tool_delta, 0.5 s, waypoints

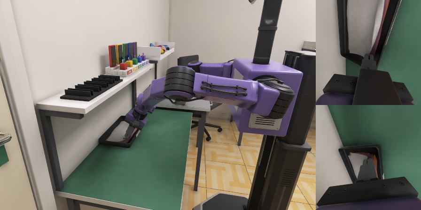R -99 487 1067, -46 88 10, 86 47 -19, 2. L -143 488 862, -45 89 10, 87 46 -19, 2. Base. Camera 1254, 1 35 94, 100 -2 0

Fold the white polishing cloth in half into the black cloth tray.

R500501499500500499515 L500501498500500499515 B500500500
